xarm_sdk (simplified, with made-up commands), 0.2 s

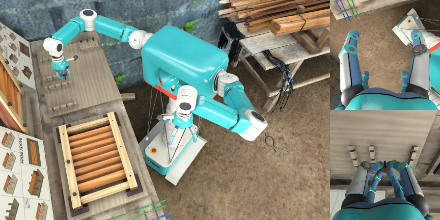R 403 -534 148, 0 0 -100, 97 24 0, 11, tips 0 -12 123, 12 0 123, 0 12 123, -12 0 123. L 414 238 343, 0 0 -100, 0 -100 0, 126, tips 0 73 123, 73 0 123, 0 -73 123, -73 0 123. Base. Camera 934 467 1253, -50 -30 -81, -58 81 6
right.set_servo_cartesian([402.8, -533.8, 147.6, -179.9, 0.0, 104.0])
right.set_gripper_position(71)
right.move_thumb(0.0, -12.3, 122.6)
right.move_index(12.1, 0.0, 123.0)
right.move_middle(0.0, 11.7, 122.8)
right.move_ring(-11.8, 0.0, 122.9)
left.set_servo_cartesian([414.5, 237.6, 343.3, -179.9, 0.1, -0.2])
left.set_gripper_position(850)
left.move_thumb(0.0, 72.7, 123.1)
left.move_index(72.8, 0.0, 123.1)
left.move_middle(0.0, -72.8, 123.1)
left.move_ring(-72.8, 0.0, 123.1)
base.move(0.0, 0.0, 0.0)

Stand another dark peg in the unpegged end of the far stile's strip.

right.set_servo_cartesian([403.2, -533.4, 147.4, -179.8, 0.0, 104.0])
right.set_gripper_position(0)
right.move_thumb(0.0, -3.4, 117.7)
right.move_index(-1.0, 0.0, 115.6)
right.move_middle(0.0, -1.2, 116.0)
right.move_ring(1.6, 0.0, 115.5)
left.set_servo_cartesian([414.9, 237.6, 343.1, -179.9, 0.1, -0.2])
base.move(6.3, -3.5, 4.3)
